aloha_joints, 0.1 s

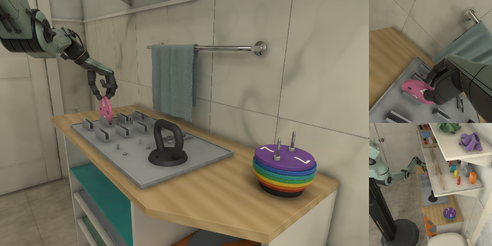R joints -72 52 42 -37 -80 62, 419 679 144, 6 -8 -100, 98 18 4, 17, tips 19 38 148, 31 74 150, 9 73 150, -13 48 79. Torso joints 642. Base. Camera 225 -427 345, 45 84 -29, 88 -47 1
[-1.262, 0.914, 0.740, -0.644, -1.396, 1.081, 0.14, 0.019, 0.038, 0.148, 0.031, 0.074, 0.150, 0.009, 0.073, 0.150, -0.013, 0.048, 0.079, 0.642, 0.000, 0.000, 0.000]

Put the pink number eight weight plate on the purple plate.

[-1.261, 0.906, 0.713, -0.648, -1.368, 1.102, 0.07, 0.019, 0.042, 0.148, 0.031, 0.068, 0.150, 0.009, 0.067, 0.150, -0.013, 0.048, 0.079, 0.642, 0.000, 0.000, 0.000]
